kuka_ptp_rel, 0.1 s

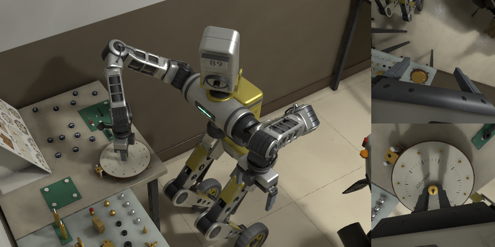R joints 125 30 -120 105 -63 73 106, 415 -114 47, -1 0 -100, -68 -73 0, 22. L joints 0 143 4 67 140 -111 -11, 325 466 334, 0 0 -100, 0 100 0, 110. Torso joints 234. Base. Camera 1021 1009 1469, -45 -55 -70, -78 62 1

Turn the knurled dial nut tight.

R: PTP_REL {A1 1.24, A2 -0.80, A3 -1.57, A4 0.13, A5 1.12, A6 -1.09, A7 11.59}
R: GRIP(16.5)
L: PTP_REL {A1 0.05, A2 0.00, A3 -0.01, A4 0.06, A5 0.00, A6 0.01, A7 0.03}
